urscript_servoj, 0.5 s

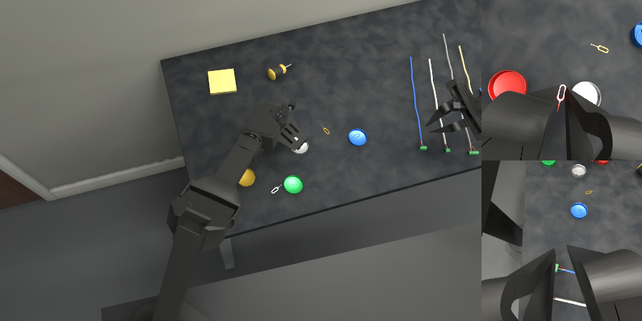R joints 17 8 114 43 52 67, 409 -251 919, 5 57 -82, 96 19 19, 16. L joints 38 43 70 14 46 149, 515 76 840, 19 -36 -91, -88 -48 0, 8. Camera 56 298 1804, 38 -8 -92, -22 -98 -1
servoj([0.2949, 0.1438, 1.9965, 0.7420, 0.8992, 1.1681]) # right
rq_move(193) # right
servoj([0.6560, 0.7465, 1.2160, 0.2389, 0.8028, 2.5926]) # left
rq_move(224) # left

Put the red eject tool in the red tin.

rq_move(194) # right
servoj([0.5305, 0.8302, 1.0616, 0.2958, 0.8794, 2.4687]) # left
rq_move(255) # left
